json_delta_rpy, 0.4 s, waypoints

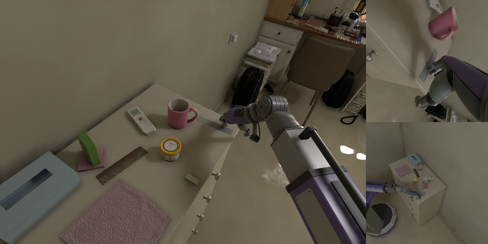R 61 -670 21, -37 -18 -91, 71 -69 -15, 74, tips 15 5 122, 20 96 121, 4 91 123, -13 91 119, -28 91 103. Camera 426 -178 602, -21 -68 -70, -97 21 9

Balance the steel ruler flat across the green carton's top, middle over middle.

{"arm": {"position": {"x": -28.0, "y": 22.4, "z": -2.0}, "rotation": {"roll": 0.7, "pitch": 0.5, "yaw": -0.2}, "grip": 0.73, "thumb": {"thumb_x": -0.1, "thumb_y": 0.2, "thumb_z": -0.1}, "index": {"index_x": 3.0, "index_y": -11.7, "index_z": 2.1}, "middle": {"middle_x": 0.0, "middle_y": 0.2, "middle_z": 0.0}, "ring": {"ring_x": 0.0, "ring_y": -0.6, "ring_z": -0.1}, "little": {"little_x": 0.1, "little_y": 0.3, "little_z": 0.3}}}
